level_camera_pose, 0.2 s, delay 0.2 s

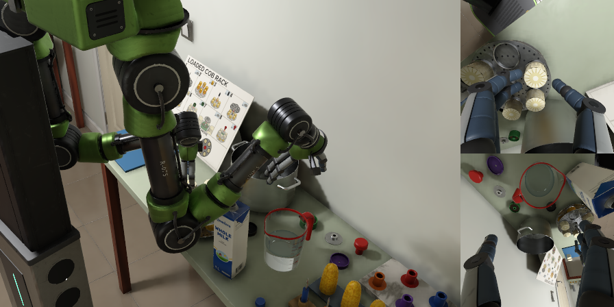R 192 735 981, -9 94 34, -96 1 -28, 126, tips 0 -75 145, 12 74 147, -12 74 147. L -98 921 1186, 0 100 0, -2 0 100, 47, tips 0 33 145, 12 -32 146, -12 -32 147. Base. Camera 1902, 2 57 82, 100 -3 0
R548684495491594534404501472126t500500500i500500500m500500500 L475730547500600500498500600047t500500500i500500500m500500500 B500500500

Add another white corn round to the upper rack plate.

Rt500499500 L467723565500600500498500600052t500502500i500497500m500498500
